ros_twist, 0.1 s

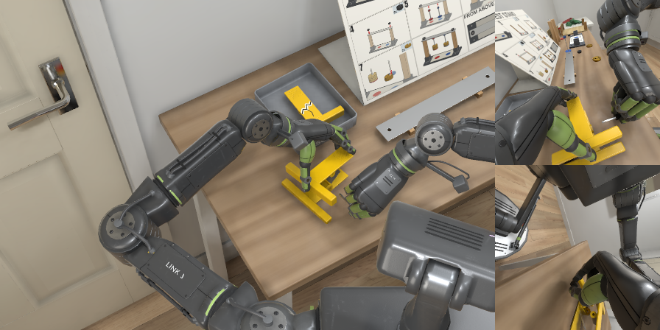R 370 57 829, 22 42 -88, -82 57 6, 1, tips 15 34 124, 16 57 126, 7 45 63, -10 43 56, -22 42 51. L 448 111 855, -29 -31 -91, -70 71 -2, 96, tips 15 15 122, 22 -108 123, 4 -106 125, -12 -102 122, -28 -105 101. Base. Camera -382 176 2139, 55 6 -84, 2 -100 -6

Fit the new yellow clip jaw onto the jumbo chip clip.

right_twist: {linear: {x: 0.000, y: 0.000, z: 0.000}, angular: {x: 0.00, y: 0.00, z: 0.00}}
right_gripper: {position: 0.000}
right_thumb: {thumb_x: 0.000, thumb_y: 0.000, thumb_z: 0.000}
right_index: {index_x: 0.000, index_y: 0.000, index_z: 0.000}
right_middle: {middle_x: 0.000, middle_y: 0.000, middle_z: 0.000}
right_ring: {ring_x: 0.000, ring_y: 0.000, ring_z: 0.000}
right_little: {little_x: 0.000, little_y: 0.000, little_z: 0.000}
left_twist: {linear: {x: -0.051, y: 0.028, z: -0.015}, angular: {x: 0.00, y: 0.00, z: 0.00}}
left_gripper: {position: 0.093}
left_thumb: {thumb_x: 0.000, thumb_y: 0.000, thumb_z: 0.000}
left_index: {index_x: 0.000, index_y: 0.000, index_z: 0.000}
left_middle: {middle_x: 0.000, middle_y: 0.000, middle_z: 0.000}
left_ring: {ring_x: 0.000, ring_y: 0.000, ring_z: 0.000}
left_little: {little_x: 0.000, little_y: 0.000, little_z: 0.000}
cmd_vel: {linear: {x: 0.000, y: 0.000}, angular: {z: 0.00}}
